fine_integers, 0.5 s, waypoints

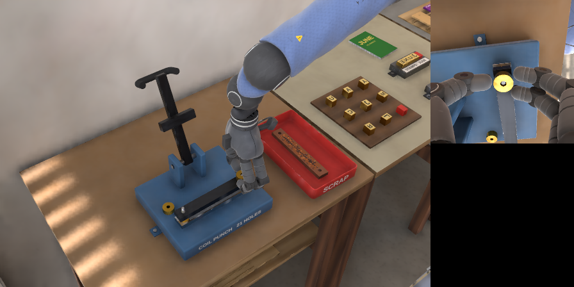R 598 86 883, -1 0 -100, -99 17 1, 28, tips 0 -26 158, 15 25 160, -15 24 160. Camera -11 579 1779, 58 -40 -71, -57 -82 -1
59844,8614,88291,20243,-23980,-139,2787,0,-2596,15833,1517,2462,16003,-1517,2420,15955

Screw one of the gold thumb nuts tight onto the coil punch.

59801,8775,88386,29302,-11391,-165,2808,0,-2586,15834,1517,2473,15994,-1517,2430,15947
